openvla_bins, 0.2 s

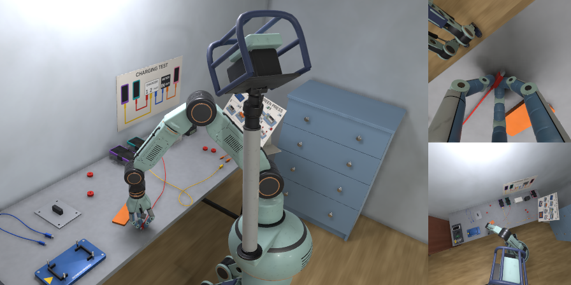R -292 327 1454, 0 86 51, -99 -7 11, 5, tips 0 -18 146, 6 3 146, -6 3 146. Base. Camera 1072, 11 -85 -51

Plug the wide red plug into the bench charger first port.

128 128 128 128 128 128 0 128 124 129 132 130 131 124 130 131 128 128 128
